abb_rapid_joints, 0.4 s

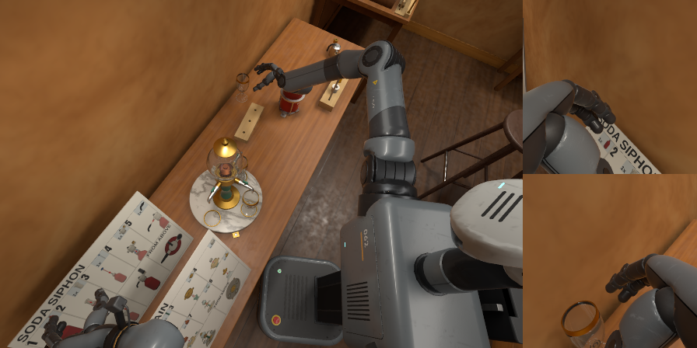R joints -9 107 -45 85 163 21 34, 397 -773 153, 77 1 -64, 1 -100 0, 84, tips 17 -4 124, 28 97 125, 6 97 125, -13 40 67. L joints 42 44 -19 106 -153 76 -79, 679 117 371, 54 -54 -64, -70 -71 0, 66, tips 17 -5 124, 27 -88 125, 6 -88 124, -13 -40 67. Torso joints 728. Base. Camera 385 84 1012, -5 -44 -90, -99 -10 10
T_ROB_R: MoveAbsJ [-9.0,107.2,-44.7,85.1,162.6,20.8,33.6], vmax, fine, tool0;
T_ROB_R: g_MoveTo 84.1;
T_ROB_R: Set_thumb [16.8,-4.0,123.8];
T_ROB_R: Set_index [28.1,96.5,124.6];
T_ROB_R: Set_middle [5.6,96.7,125.0];
T_ROB_R: Set_ring [-13.1,40.1,66.7];
T_ROB_L: MoveAbsJ [42.2,44.1,-19.2,105.7,-153.5,75.6,-79.4], vmax, fine, tool0;
T_ROB_L: g_MoveTo 66.2;
T_ROB_L: Set_thumb [16.6,-5.2,123.6];
T_ROB_L: Set_index [27.3,-87.9,124.7];
T_ROB_L: Set_middle [5.6,-87.9,124.5];
T_ROB_L: Set_ring [-13.1,-40.3,66.9];
Set_torso [727.5];
Set_base [0.0,0.0,0.0];

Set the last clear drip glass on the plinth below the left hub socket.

T_ROB_R: MoveAbsJ [7.0,104.7,-59.9,82.0,163.2,19.8,31.3], vmax, fine, tool0;
T_ROB_R: g_MoveTo 70.9;
T_ROB_R: Set_thumb [16.8,5.0,123.8];
T_ROB_R: Set_index [27.1,90.5,124.6];
T_ROB_R: Set_middle [5.6,87.7,125.0];
T_ROB_R: Set_ring [-13.2,40.3,66.4];
T_ROB_L: MoveAbsJ [42.2,44.0,-19.2,105.5,-153.5,75.4,-79.4], vmax, fine, tool0;
T_ROB_L: g_MoveTo 66.4;
T_ROB_L: Set_thumb [16.6,-5.2,123.7];
T_ROB_L: Set_index [27.6,-87.4,124.6];
T_ROB_L: Set_middle [5.6,-88.0,124.5];
T_ROB_L: Set_ring [-13.2,-40.3,66.9];
